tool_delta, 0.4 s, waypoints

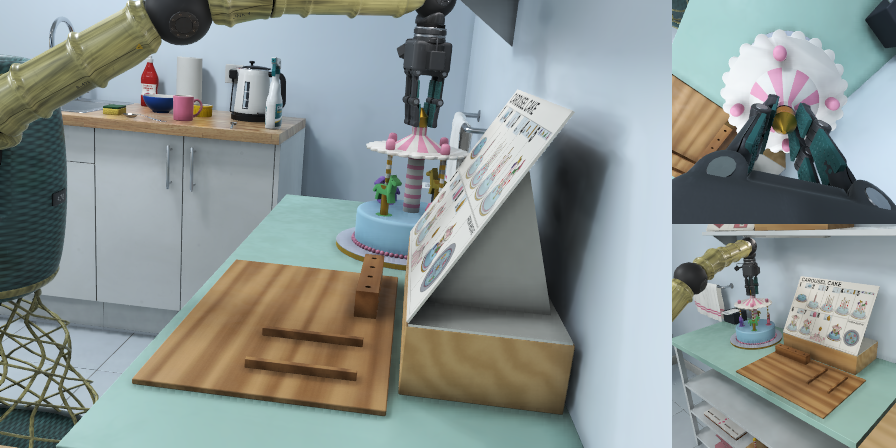R 181 127 1386, 0 100 0, 96 0 29, 25. Base. Camera 1244, 2 25 97, 100 -8 0

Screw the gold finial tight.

R501500498500500599475 B500500500
